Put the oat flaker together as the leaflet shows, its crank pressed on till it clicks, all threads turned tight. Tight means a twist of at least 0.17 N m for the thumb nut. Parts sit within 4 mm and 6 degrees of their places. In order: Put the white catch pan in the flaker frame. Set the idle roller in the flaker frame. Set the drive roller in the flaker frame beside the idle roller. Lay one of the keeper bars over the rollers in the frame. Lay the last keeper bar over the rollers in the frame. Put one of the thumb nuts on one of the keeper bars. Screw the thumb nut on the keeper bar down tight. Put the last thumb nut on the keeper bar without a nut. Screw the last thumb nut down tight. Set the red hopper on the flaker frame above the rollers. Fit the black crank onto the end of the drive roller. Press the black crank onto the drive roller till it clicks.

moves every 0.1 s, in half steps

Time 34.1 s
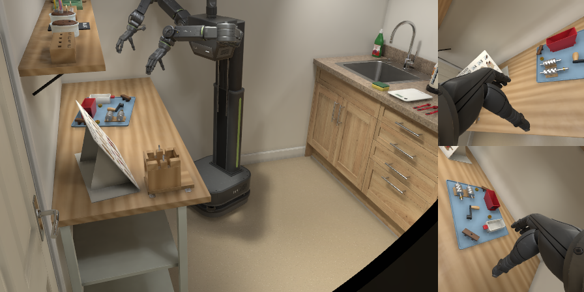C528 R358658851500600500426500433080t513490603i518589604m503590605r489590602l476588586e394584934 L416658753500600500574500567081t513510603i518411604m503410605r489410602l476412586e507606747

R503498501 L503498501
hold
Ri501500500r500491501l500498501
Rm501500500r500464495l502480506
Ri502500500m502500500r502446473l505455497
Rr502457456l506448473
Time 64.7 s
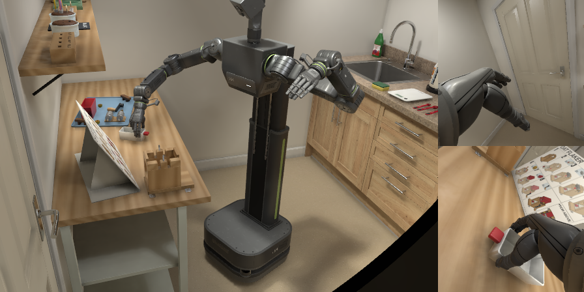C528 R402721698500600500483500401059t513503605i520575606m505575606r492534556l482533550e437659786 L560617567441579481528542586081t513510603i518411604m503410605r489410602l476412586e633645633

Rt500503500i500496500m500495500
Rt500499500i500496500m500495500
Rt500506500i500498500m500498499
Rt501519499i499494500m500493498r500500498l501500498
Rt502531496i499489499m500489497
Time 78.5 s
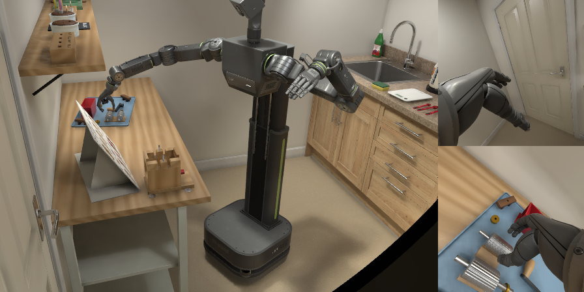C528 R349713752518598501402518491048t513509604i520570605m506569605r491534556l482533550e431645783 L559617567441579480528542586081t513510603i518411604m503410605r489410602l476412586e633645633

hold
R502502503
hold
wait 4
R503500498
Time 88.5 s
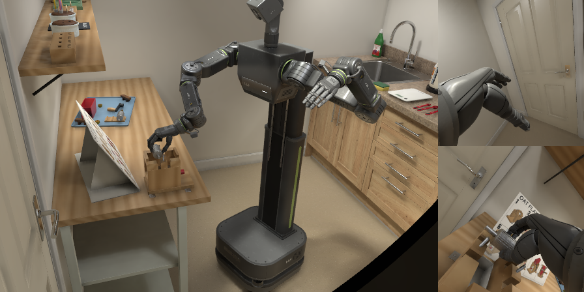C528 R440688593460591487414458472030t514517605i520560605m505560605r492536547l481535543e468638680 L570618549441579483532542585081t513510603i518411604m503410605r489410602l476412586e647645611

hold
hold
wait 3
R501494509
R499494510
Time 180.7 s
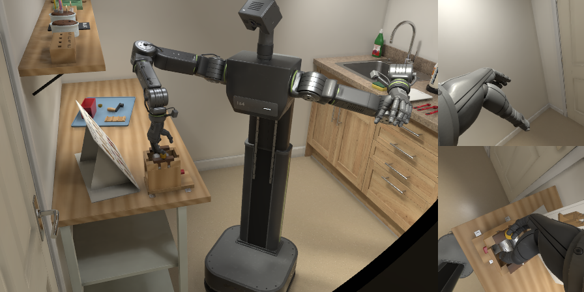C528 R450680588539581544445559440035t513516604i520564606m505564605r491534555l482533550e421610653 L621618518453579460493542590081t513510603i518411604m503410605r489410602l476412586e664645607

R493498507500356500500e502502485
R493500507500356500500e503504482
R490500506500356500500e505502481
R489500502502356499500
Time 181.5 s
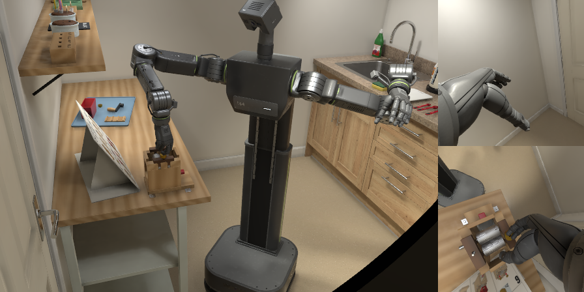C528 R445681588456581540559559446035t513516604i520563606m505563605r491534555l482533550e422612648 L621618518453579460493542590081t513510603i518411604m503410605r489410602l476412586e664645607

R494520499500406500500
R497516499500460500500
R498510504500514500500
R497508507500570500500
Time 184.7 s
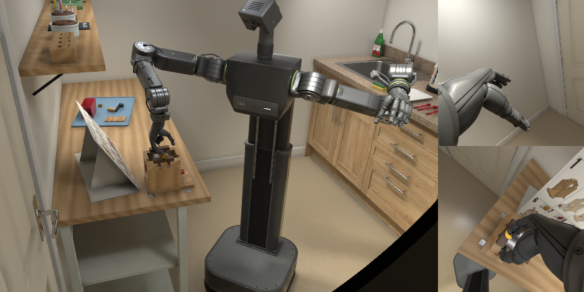C528 R451680586555581520424558473039t513516604i520569606m505567607r491534555l482533550e421611654 L621617518453579460493542590081t513510603i518411604m503410605r489410602l476412586e664645607

R495498510500356500500i500494499m500496498e502502487
R494498509500356500500i500495499m501497499e502502485
R493498507500356500500e503504482
R491498508500356500500e503506482
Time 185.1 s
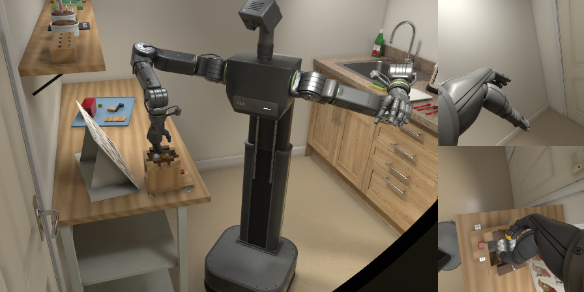C528 R449680588524581553466559427035t513516604i520563605m506563605r491534555l482533550e421612652 L621618518453579460493542590081t513510603i518411604m503410605r489410602l476412586e664645607

R490500506500356500500e503506482
R490500504500356500500e503506482
R491500501500356500500e505502481
R491504501500356500500
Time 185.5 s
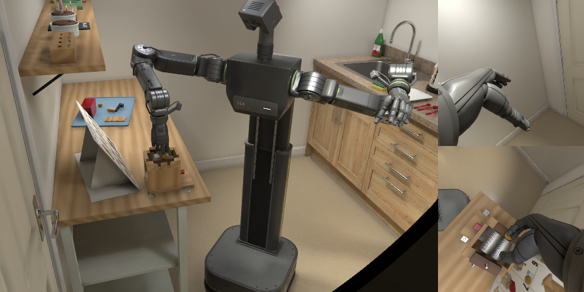C528 R446680589479581555528559424035t513516604i520563605m506563605r491534555l482533550e421612650 L621618518453579460493542590081t513510603i518411604m503410605r489410602l476412586e664645607

R492508498500356500500
R493514497500368500500
R493520497500390500500e502510487
R494518499
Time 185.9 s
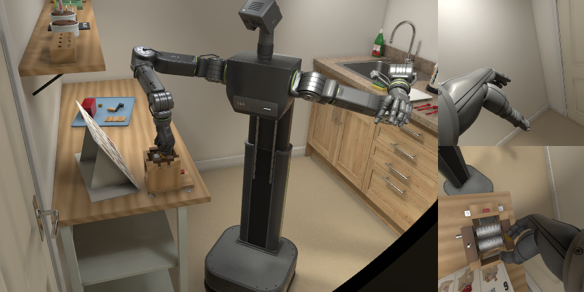C528 R444682587449581529570559459033t513516604i520562605m506562605r491534555l482533550e421614648 L621617518453579460493542590081t513510603i518411604m503410605r489410602l476412586e664645607

R498512501500486500500
R499510506500544500500
R500508507502592499500m500503501
R501508509502622499500i501505501e499500506
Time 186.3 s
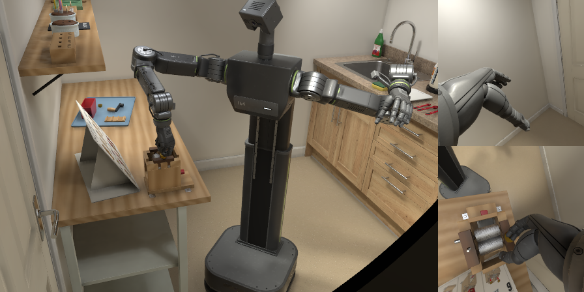C528 R445683587456581539560558445031t513516604i519559605m505560604r491534555l482533550e422614647 L622618518453579460493542590081t513510603i518411604m503410605r489410602l476412586e664645607

R502506511502638499500m499505502e500494507
R504506510501644502500i501506501
R504506510501646502500i501507501m500506502
R505508509501646502500i501507501m500506502
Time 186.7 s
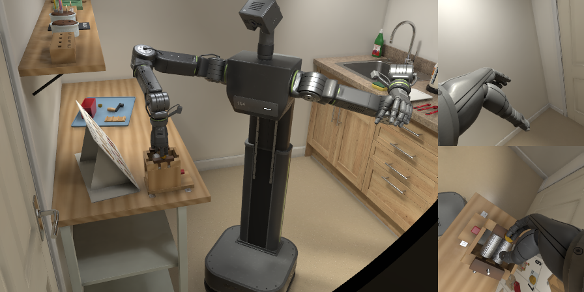C528 R448682588495581558505558419032t513516604i519560605m505561605r491534555l482533550e421613649 L621618518453579460493542590081t513510603i518411604m503410605r489410602l476412586e664645607

R507508507502648499500i501508501m500506502e496500517
R508508505502648499500i502508501m500506502e498494515
R508510505502648499500
R507510503502646499500m500506502
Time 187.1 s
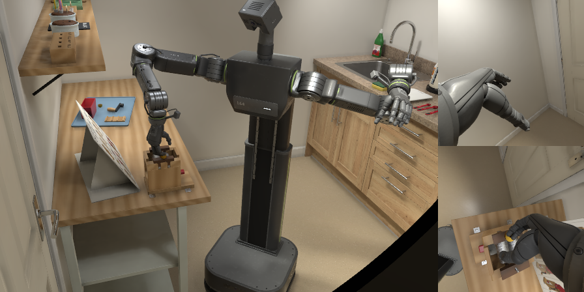C528 R450682587538582543446558439033t513516604i519561605m505562605r491534555l482533550e421613652 L621618518453579460493542590081t513510603i518411604m503410605r489410602l476412586e664645607

R506510501502646499500i502508501
R506510501501646497500m500506502e499498510
R504512500501648497500
R504512500501636497500
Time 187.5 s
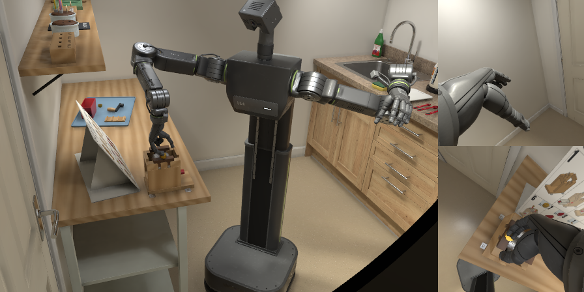C528 R451682585557582503418557494034t513516604i520562605m506563605r491534555l482533550e420612655 L621618518453579460493542590081t513510603i518411604m503410605r489410602l476412586e664645607

R503512498502614496500i502507500m500505502
R503506501
R505496504502516496500
R504490507502460496500i501507501e501494502
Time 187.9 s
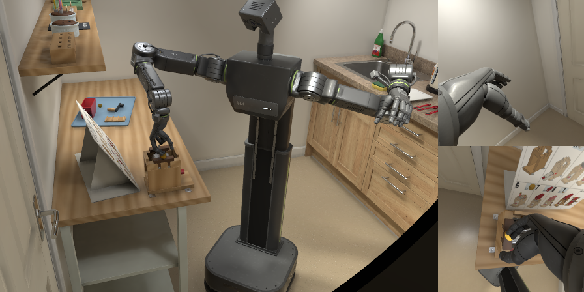C528 R451682584556582484421558522036t513516604i521565605m506564606r491534555l482533550e420612655 L621618518453579460493542590081t513510603i518411604m503410605r489410602l476412586e664645607

R504488510501412497500e501496502
R500488512502382499500i500504501m499502501e501498497
R498492513500366500500i499501500m500498499e500504493
R496496512500360500500i499495499m500496498e501502490
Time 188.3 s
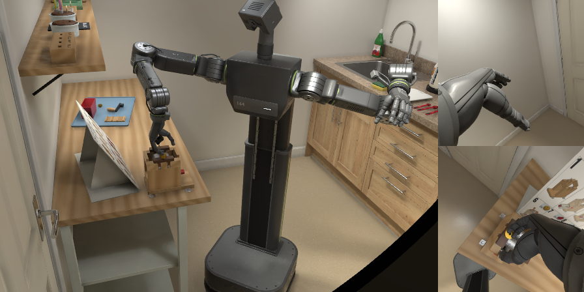C528 R451680587555581520423558473039t513516604i521569606m505566606r491534555l482533550e421612654 L621617518453579460493542590081t513510603i518411604m503410605r489410602l476412586e664645607

R495498510500356500500i499494499m500496498e502504487
R494498509500356500500e502504485
R493500507502356499500i499498500e503502482
R491500508502356499500
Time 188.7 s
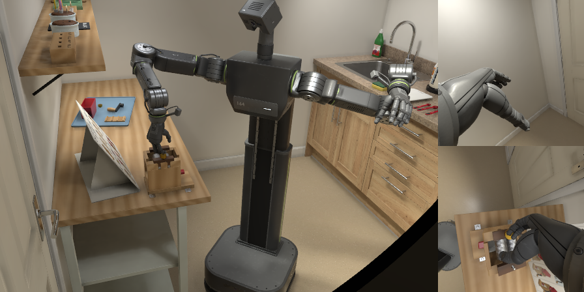C528 R449680589525581553465559427035t513516604i520563605m505563605r491534555l482533550e421612652 L621618518453579460493542590081t513510603i518411604m503410605r489410602l476412586e664645607

R490500506502356499500i500499500
R490498504500356500500
R491500501500356500500e502504485
R492502498500356500500e506492482
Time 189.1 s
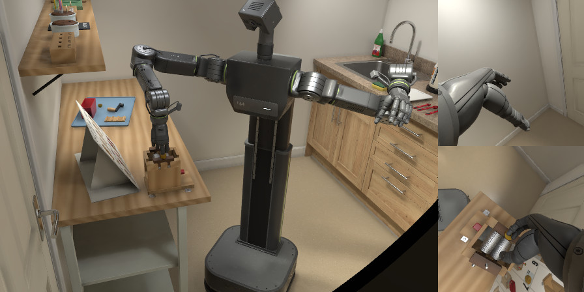C528 R446680589479581555527559424035t513516604i520563605m505563605r491534555l482533550e421613650 L621617518453579460493542590081t513510603i518411604m503410605r489410602l476412586e664645607

R492508498500356500500e509484480
R492514498500368500500e506488487
R493518497500388500500
R497518499
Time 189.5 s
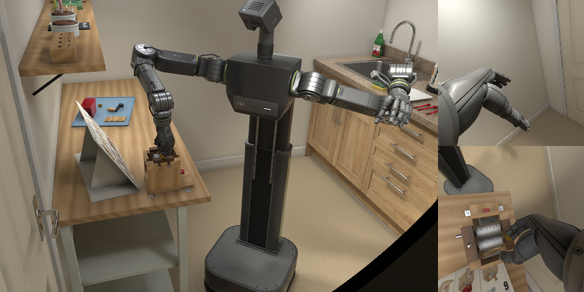C528 R444682587449581529570559459034t513516604i520562605m505562605r491534555l482533550e422612647 L621618518453579460493542590081t513510603i518411604m503410605r489410602l476412586e664645607

R498514501500486500500
R499510506500544500500
R500508507500592500500i500503501
R501506509500622500500i500505501m501504502e499498506
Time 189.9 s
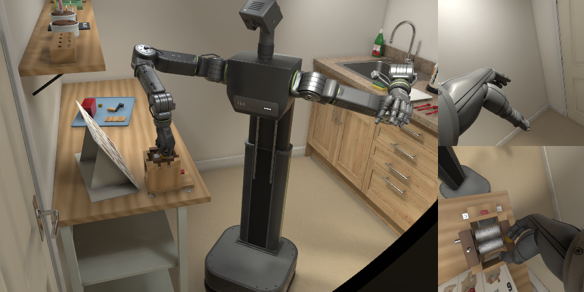C528 R445683587456581539560559445031t513516604i519559604m505559604r491534555l482533550e422612647 L622618518453579460493542590081t513510603i518411604m503410605r489410602l476412586e664645607

R502506511500638500500m501505502e500494507
R504506510500644500500i501507502m501506503e499494510
R505506509500646500500i501507501e498494513
R505508509502648499500i501508501m500506503e496500517
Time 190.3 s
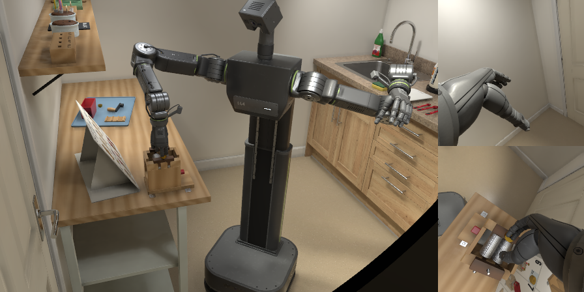C528 R448682588495581558505558419032t513516604i519560605m505561605r491534555l482533550e422611649 L621618518453579460493542590081t513510603i518411604m503410605r489410602l476412586e664645607

R507508507502648499500m500506503e496500517
R508510505502646499500i501508501m500507502e494508518
R507510503502646499500i502508501e494508518
R507510503502646499500i502508501e495508515
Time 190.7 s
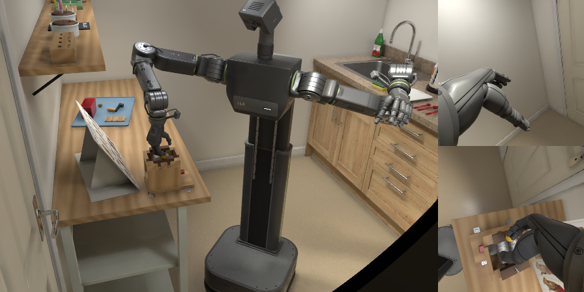C528 R450682587538582543446558438033t513516604i519561605m505562605r491534555l482533550e421611652 L621618518453579460493542590081t513510603i518411604m503410605r489410602l476412586e664645607

R506510501502648499500m501507502e497502514
R504512500502648499500i502508501e498500508
R503512498501648497500e500496504
R503512498501634497500i502508501m500506502
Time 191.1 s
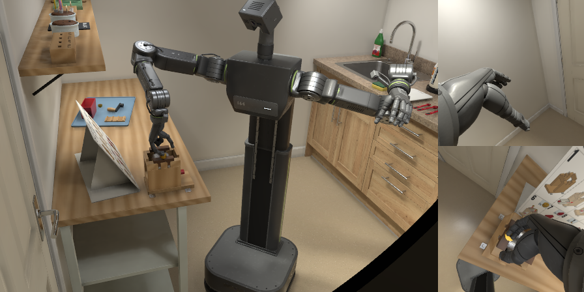C528 R451682585557582503418557494034t513516604i520562605m506562605r491534555l482533550e421611654 L621618518453579460493542590081t513510603i518411604m503410605r489410602l476412586e664645607

R503512498501614497500
R503512501502582496500m499506502
R504512502502550496500
Ri501509501
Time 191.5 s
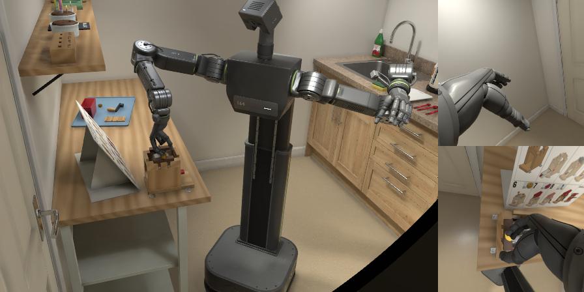C528 R451682584553582479423557529034t513516604i521562605m506562605r491534555l482533550e421610654 L621618518453579460493542590081t513510603i518411604m503410605r489410602l476412586e664645607

hold
Ri500509501m498506503
hold
hold
